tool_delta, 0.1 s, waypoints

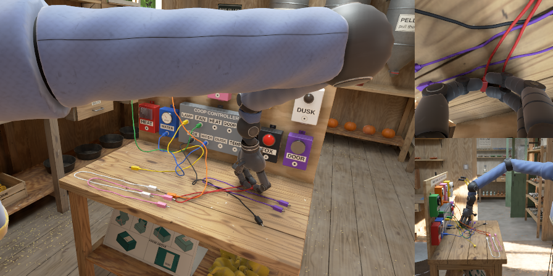R 212 536 880, 22 96 18, -59 -1 81, 5, tips 0 -14 159, 15 12 158, -15 15 159. Base. Camera 542, 3 37 93, 100 -8 0

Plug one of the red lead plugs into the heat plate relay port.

R502498506501501501495t500518488i500487493m500484492 B500500500
